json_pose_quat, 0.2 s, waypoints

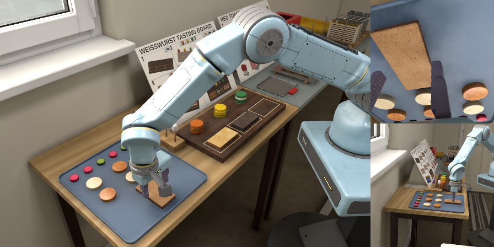R 667 146 40, 0 0 -100, 67 74 0, 63. Camera 586 703 647, -3 -82 -57, -100 3 0
{"arm": {"position": [0.667, 0.146, 0.040], "rotation": [0.002, 0.361, 0.933, -0.002], "gripper": 0.063}}

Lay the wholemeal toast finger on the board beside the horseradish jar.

{"arm": {"position": [0.667, 0.143, 0.025], "rotation": [0.002, 0.362, 0.932, -0.002]}}
